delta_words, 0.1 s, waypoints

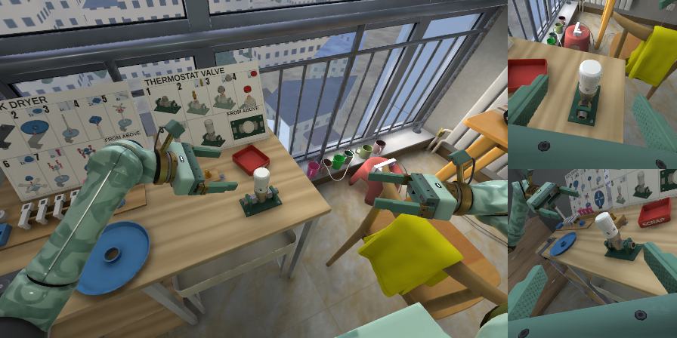R 275 389 296, -94 17 29, 33 34 88, 110. L -73 378 345, 77 49 41, 43 8 -90, 95. Camera 595, 0 74 67, 100 0 0

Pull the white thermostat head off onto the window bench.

R down 1 tipaway 0 L right 60 down 35 away 35 tipnear 6 ccw 1 tipleft 5
